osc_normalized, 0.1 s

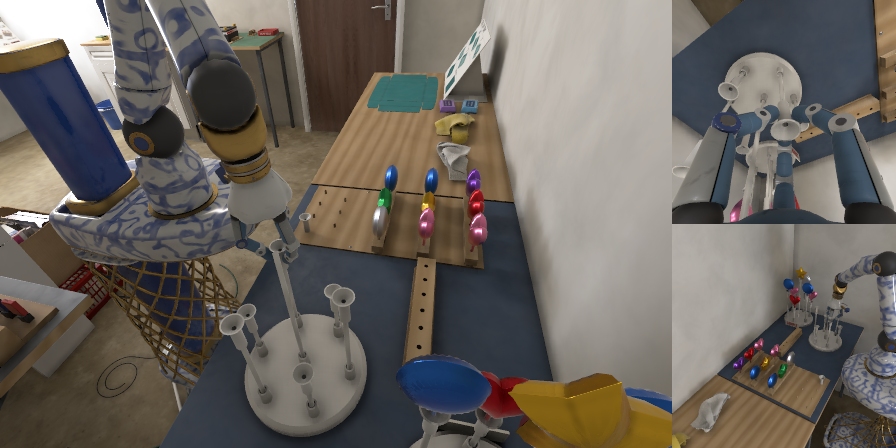R 389 -186 225, 7 3 -100, 86 51 7, 18, tips 0 -15 146, 14 11 146, -16 10 148. Base. Camera 601 -533 600, -23 73 -64, 97 24 -7

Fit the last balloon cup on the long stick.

[0.001, 0.011, 0.075, -0.002, 0.000, -0.013, 0.40, 0.000, -0.035, 0.000, 0.032, 0.011, -0.001, -0.026, 0.016, -0.001, 0.000, 0.000, 0.000]
